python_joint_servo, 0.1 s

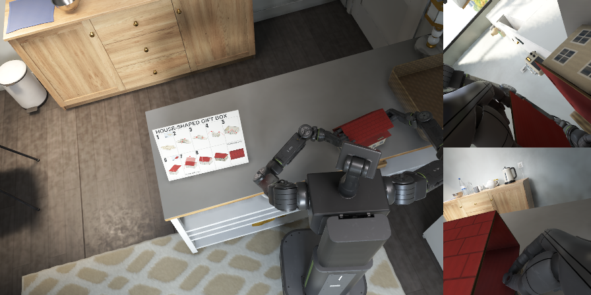R joints 48 62 -63 69 145 -49 -21, 558 -307 836, -12 82 -55, 99 14 0, 0, tips 16 32 104, 15 43 103, 5 37 62, -8 34 54, -18 33 49. L joints 35 17 -48 92 -63 58 15, 447 -122 908, 39 -92 0, 92 39 5, 43, tips 13 -2 105, 12 -77 105, 5 -37 63, -8 -34 56, -18 -33 50. Torso joints 647. Base. Camera -514 307 2518, 50 9 -86, -2 -99 -12
right.servo_j([0.838, 1.074, -1.093, 1.204, 2.537, -0.847, -0.370])
right.gripper.move(0.000)
right.move_thumb(0.016, 0.032, 0.104)
right.move_index(0.015, 0.043, 0.103)
right.move_middle(0.005, 0.037, 0.062)
right.move_ring(-0.008, 0.034, 0.054)
right.move_little(-0.018, 0.033, 0.049)
left.servo_j([0.614, 0.295, -0.836, 1.598, -1.107, 1.014, 0.254])
left.gripper.move(0.043)
left.move_thumb(0.013, -0.002, 0.105)
left.move_index(0.012, -0.077, 0.105)
left.move_middle(0.005, -0.037, 0.063)
left.move_ring(-0.008, -0.034, 0.056)
left.move_little(-0.018, -0.033, 0.050)
torso.move(0.647)
base.move(0.000, 0.000, 0.000)

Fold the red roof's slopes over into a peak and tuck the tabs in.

right.servo_j([0.835, 1.067, -1.097, 1.195, 2.533, -0.844, -0.376])
right.move_thumb(0.013, 0.030, 0.105)
right.move_index(0.013, 0.049, 0.105)
right.move_middle(0.005, 0.037, 0.061)
left.servo_j([0.636, 0.327, -0.901, 1.655, -1.260, 0.972, 0.182])
left.gripper.move(0.042)
left.move_thumb(0.013, -0.003, 0.105)
left.move_index(0.013, -0.076, 0.105)
left.move_middle(0.005, -0.037, 0.062)
left.move_little(-0.017, -0.033, 0.050)
